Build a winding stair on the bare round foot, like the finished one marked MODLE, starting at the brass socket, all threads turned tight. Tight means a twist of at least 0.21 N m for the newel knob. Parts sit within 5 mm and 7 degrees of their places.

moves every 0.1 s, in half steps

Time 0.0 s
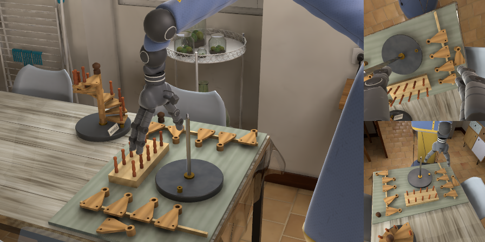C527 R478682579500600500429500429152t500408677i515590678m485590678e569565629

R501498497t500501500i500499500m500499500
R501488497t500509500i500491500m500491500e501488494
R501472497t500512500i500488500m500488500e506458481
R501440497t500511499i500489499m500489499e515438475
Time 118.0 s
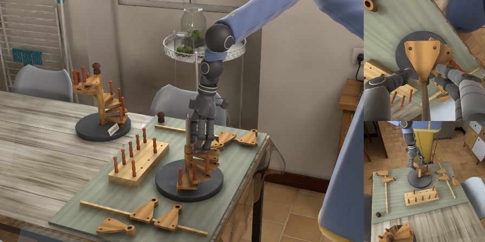C527 R508705603479597487528494404052t500462677i515536678m485536678e608587674

hold
Rt500504500i500496500m500496500
Rt500512500i500489500m500488500
Rt500512500i500489500m500488500
Rt500512500i500489500m500488500
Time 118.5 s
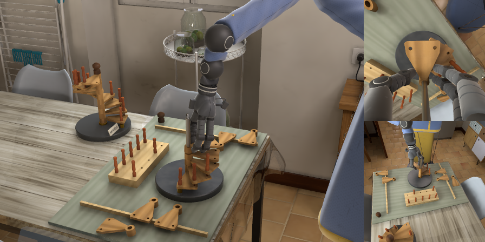C527 R508705603479597488528494404034t500471677i515528678m485528678e608588674

Rt500512500i500489500m500488500
Rt500503499i500499500m500499500
Rt500507496i500494497m500498498
Rt500512494i500490495m500495496
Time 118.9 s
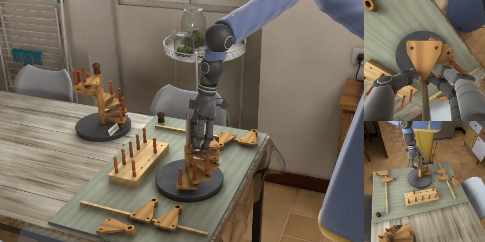C527 R507705603479597488528494404027t500474677i515527679m485522678e608587674

Rt500513495i500488496m500493497
Rt500513496i500487497m500493498
hold
Rt500508497i500490497m500497499
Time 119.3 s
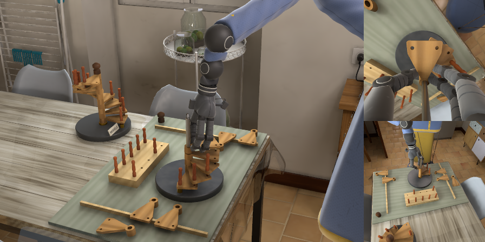C527 R507705603479597488528494404025t500476676i515527678m485520677e608588674

Rt500510497i500489497m500496499
Rt500511496i500488496
Rt500513495i500487496m500494498
Rt500513496
hold
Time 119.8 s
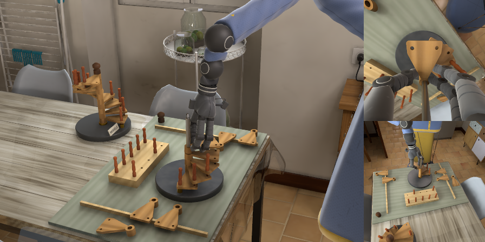C527 R507705603479597488528494404025t500476676i515526678m485521677e608588674

hold
R501496497501496497500
R499494498500494493500
R497494499500492493500
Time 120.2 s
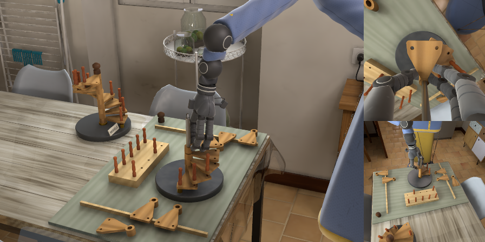C527 R507705603481597487530493405025t500476676i515526678m485520677e607587674

R497494499500490493500t500509497i500490497m500498500
R499500498
R499504498
R502504499500498500500
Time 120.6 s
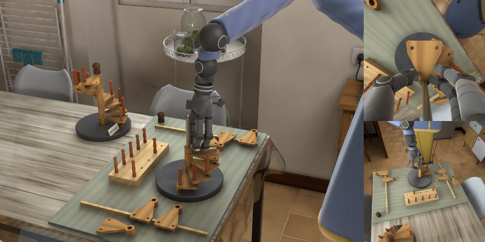C527 R507705604485598486534492406026t500476676i515527678m485521677e605587673

hold
R501500497
hold
hold
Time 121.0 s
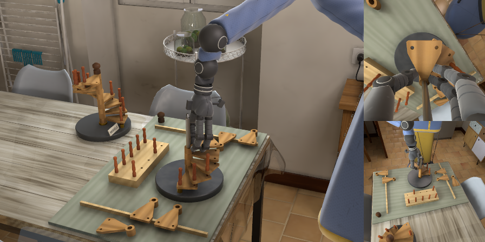C527 R507706604485598486535492407026t500476676i515527678m485521677e605587673

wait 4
Rt500504499i500495499m500498500
Rt500499500i500499500m500499500
Rt500498500i500501500m500502500
Rt500498500i500503500m500503500
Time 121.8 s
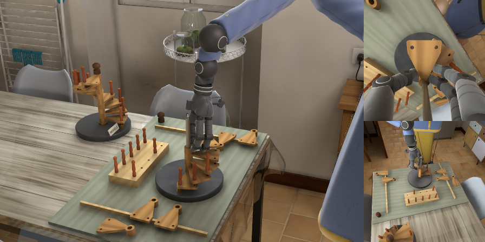C527 R507706604485598486535492407029t500474677i515528679m485522678e605587673

Rt500497500i500504500m500505500
Rt500496500i500504500
Ri500502500m500505500
Ri500499500m500504500
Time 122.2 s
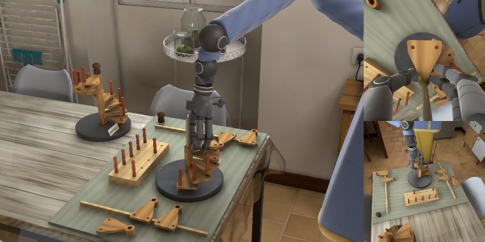C527 R507706604485598486535492407036t500470677i515531679m485526678e605587673

Rt500499500
hold
R501488497
R501474497
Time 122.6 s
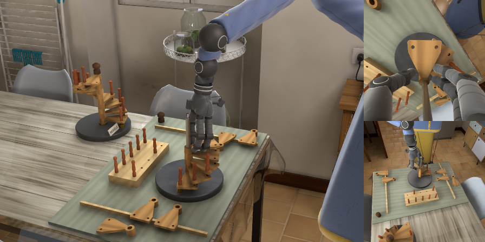C527 R507704604485598486535492407038t500469677i515530679m485529678e605587673

R502462499
R503452501e517474500
R508454519e531474506
R517466546500500500500e549486515
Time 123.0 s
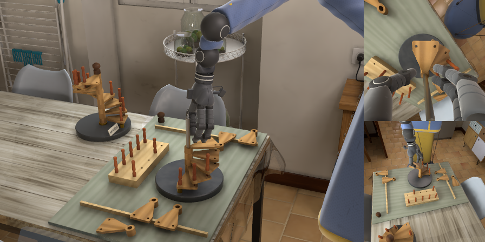C527 R508697605485598486535492407038t500469677i515530679m485529678e608581673

R515484567500502500500e551500518
R499500576502506499500e533508513
R470512566502516496500e497510502
R440518551504526495500
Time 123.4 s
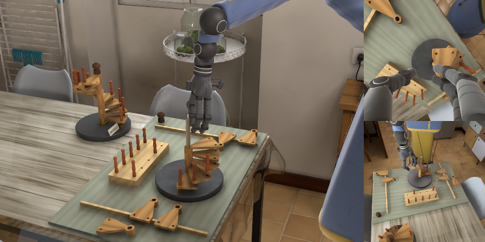C527 R506697622485598487527491404038t500469677i515530679m485529678e614582675

R410524528507536493500
R387528502508546490500
R373528478509552489500e351518432
R375528460509554489500e350516419
